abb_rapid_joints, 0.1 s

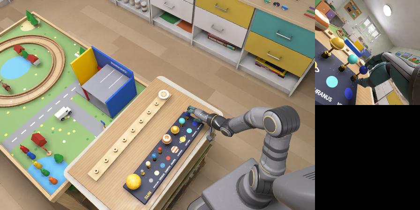R joints 39 20 28 141 -30 -45 0, 485 10 849, 50 11 -86, 83 23 51, 39, tips 12 16 105, 18 66 105, 3 68 105. Torso joints 474. Base. Camera 17 453 1970, 47 -25 -85, -53 -85 -4
MoveAbsJ [39.3,19.9,28.4,141.5,-29.5,-44.8,0.5], vmax, fine, tool0;
g_MoveTo 38.7;
Set_thumb [12.3,15.9,104.9];
Set_index [18.2,66.4,105.3];
Set_middle [2.8,67.9,104.7];
Set_torso [474.1];
Set_base [0.0,0.0,0.0];

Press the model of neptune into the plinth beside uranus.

MoveAbsJ [39.0,19.9,28.7,140.6,-29.6,-41.7,1.4], vmax, fine, tool0;
g_MoveTo 27.6;
Set_thumb [12.5,15.4,104.9];
Set_index [17.2,56.9,104.3];
Set_middle [3.8,54.4,104.7];
Set_torso [473.1];
Set_base [0.0,0.1,0.0];
